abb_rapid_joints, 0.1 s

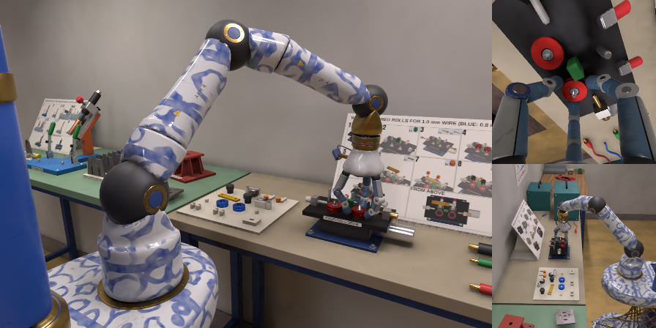R joints 4 39 -43 90 29 64 6, 479 -274 70, 0 2 -100, 49 -87 -1, 37, tips 0 -26 146, 23 14 146, -22 13 147. Torso joints 502. Base. Camera -300 -450 389, 82 52 -26, 53 -85 -2
MoveAbsJ [4.0,38.7,-43.4,89.9,29.4,63.7,5.7], vmax, fine, tool0;
g_MoveTo 36.7;
Set_thumb [0.0,-26.2,146.3];
Set_index [23.3,13.6,146.3];
Set_middle [-22.4,13.1,146.6];
Set_torso [501.8];
Set_base [0.0,0.0,0.0];

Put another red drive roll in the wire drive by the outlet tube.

g_MoveTo 41.5;
Set_thumb [0.0,-28.1,146.2];
Set_index [25.1,14.9,146.3];
Set_middle [-24.7,14.2,146.6];
